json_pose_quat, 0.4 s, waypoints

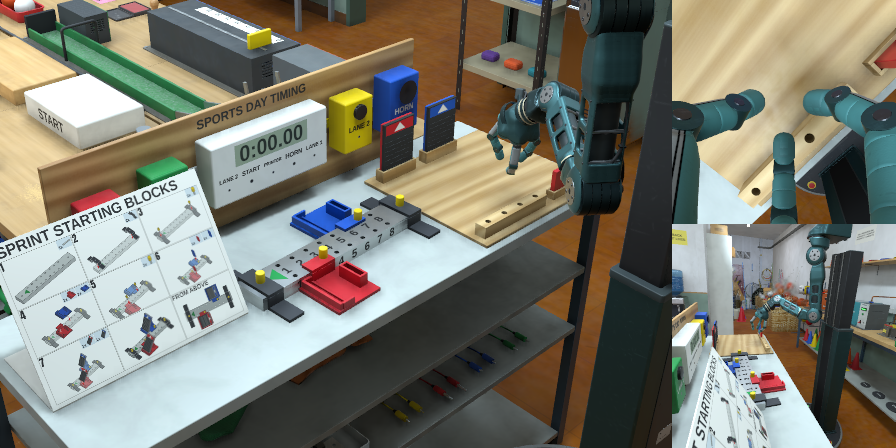R 396 -161 125, 28 -20 -94, -94 -24 -23, 35, tips 0 -26 153, 22 13 152, -22 13 152. Base. Camera -809 1355 1132, 65 -54 -53, -64 -77 0
{"arm": {"position": [0.396, -0.161, 0.125], "rotation": [0.007, -0.768, 0.616, -0.173], "gripper": 0.035, "thumb": [0.000, -0.026, 0.153], "index": [0.022, 0.013, 0.152], "middle": [-0.022, 0.013, 0.152]}, "base": [0.000, 0.000, 0.000]}

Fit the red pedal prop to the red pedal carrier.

{"arm": {"position": [0.346, -0.286, 0.111], "rotation": [-0.121, -0.713, 0.678, -0.128]}}
